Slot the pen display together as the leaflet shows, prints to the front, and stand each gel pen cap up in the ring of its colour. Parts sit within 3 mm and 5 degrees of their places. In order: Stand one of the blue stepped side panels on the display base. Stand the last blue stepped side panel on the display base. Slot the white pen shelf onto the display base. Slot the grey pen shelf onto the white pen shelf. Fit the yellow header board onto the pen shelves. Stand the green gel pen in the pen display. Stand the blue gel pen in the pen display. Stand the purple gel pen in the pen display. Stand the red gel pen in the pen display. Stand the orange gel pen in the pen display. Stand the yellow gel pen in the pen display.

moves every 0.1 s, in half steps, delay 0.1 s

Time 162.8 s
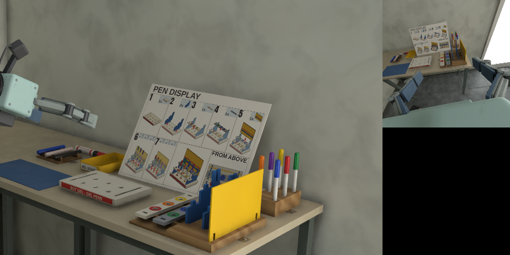C513 R445564544557542571581489442138e372480553

hold
R500496500
R500484500e500484500
R500468500e501466498
R500456500e500456500
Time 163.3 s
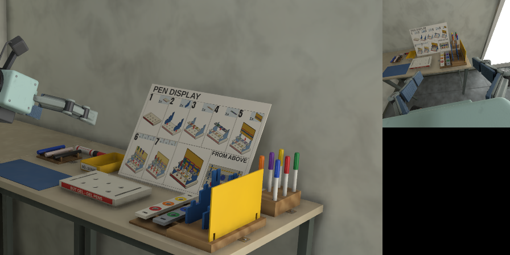C513 R445561544557542571581489442138e371478553

R500448500e496456505
R500448500e496458505
R500458500e499460502
R500464500e501460498
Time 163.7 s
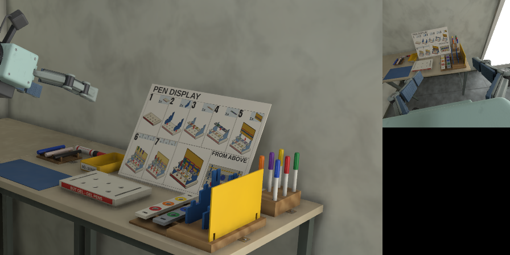C513 R445550544557542571581489442138e371467554

R500462500e501460498
R500462500e501460498
R500460500e500460500
R500464500e503460499
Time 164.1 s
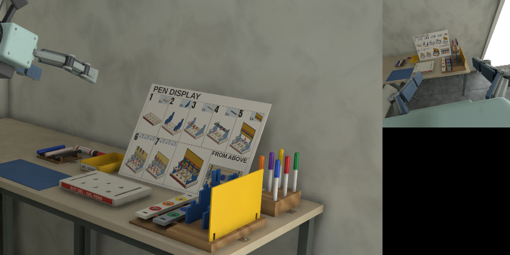C513 R445542544557542571581489442138e371460554

R500474500e509462495
R500490500
R500498500
hold
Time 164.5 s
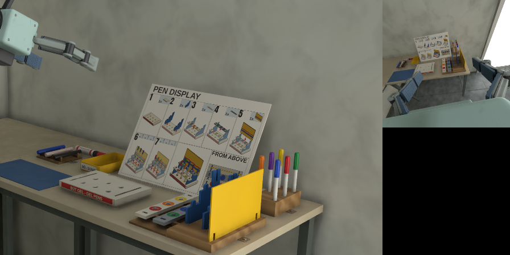C513 R445538544556542571581490442138e372453553

hold
hold
hold
B501498500
B503493500
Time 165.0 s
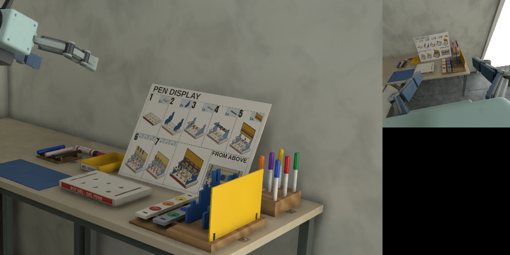C513 R445538544557542571581489442138e372453553

B504488500
B506483500
B508479500
B510475500
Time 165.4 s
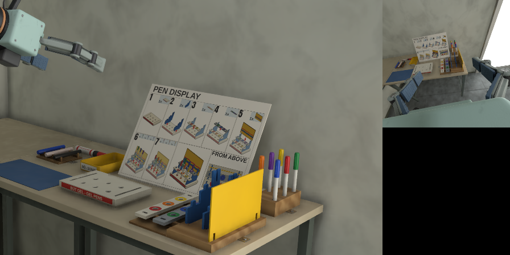C513 R450538540557542571581489442138e375453550

B511472500
B512469500
B512467500
B513464501
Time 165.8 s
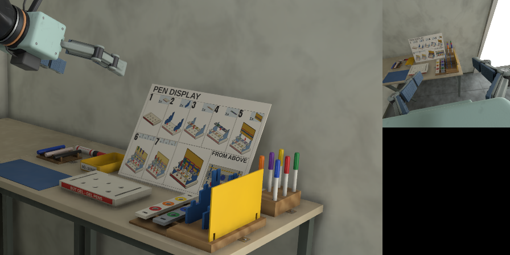C513 R460538531557542571581489442138e385453542

B514463501
B514463500
B514464500
B513464500
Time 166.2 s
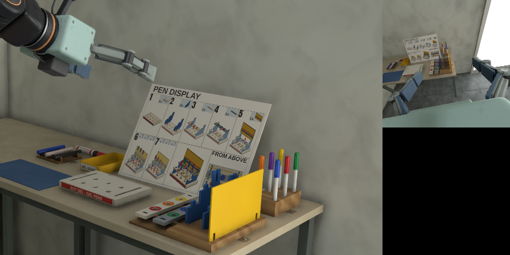C513 R475538519556542571581490442138e402453528

B513465500
B512467500
B511471500
B510474500
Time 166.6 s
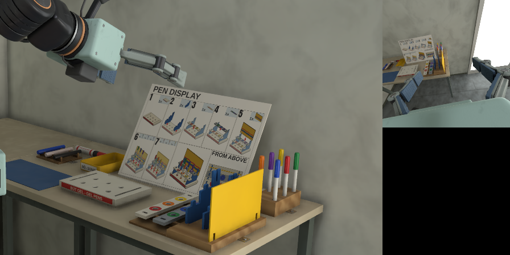C513 R487538509556542571581490442138e414453519

B509478500
B507481500
B505486500
B504491500
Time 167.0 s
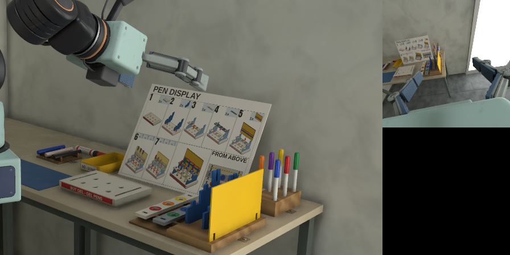C513 R494538503556542571581490442138e421453513

B502496500
hold
hold
hold
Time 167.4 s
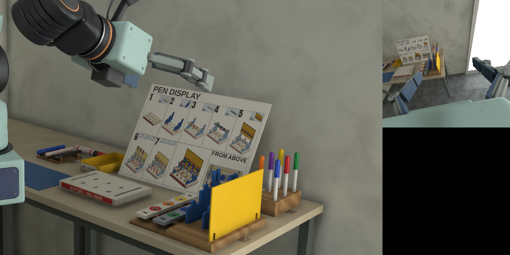C513 R495538503556542571581490442138e422453512

hold
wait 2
R501504503499500502500
R503516508500500506500
R506534518498498514500
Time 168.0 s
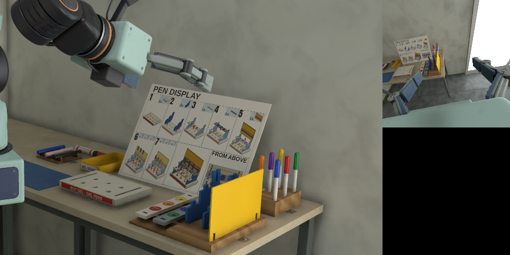C513 R495538503556543571581490442138e422453512

R507554529496496524500
R507574540495496533500e518506494
R503592549490496539500e520506493
R501604555485494541500e526508496
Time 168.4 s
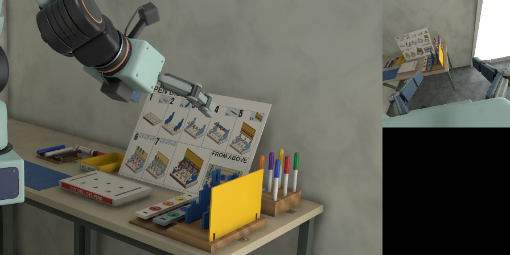C513 R497549509546553571583503444138e425454512

R499612560480494544500e533510499
R496614561474496541500e534510501
R495612563468496536500e535510504
R499604565464496528500e535512504
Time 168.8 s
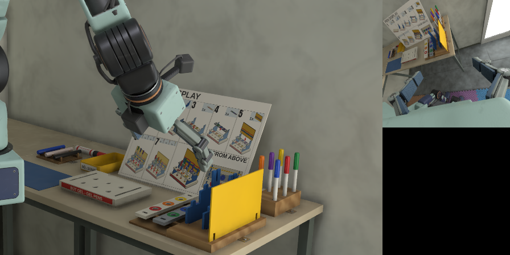C513 R497577524521576562581523445138e435457511

R508594568464496518500e536514506
R517580574467498506500e536516508
R528562583472498495500e535514510
R535544597478500486500e535514510
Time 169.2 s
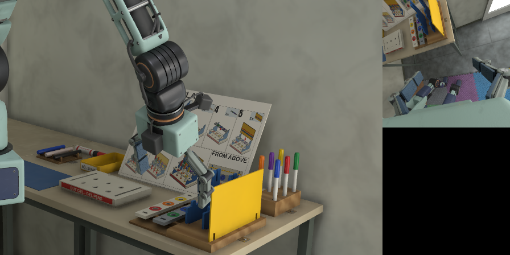C513 R499596540510590542580518442138e444461512

R540526612485500479500e533514509
R537508624496502474500e528514510
R527492633506504474500e527514509
R516478632514506476500
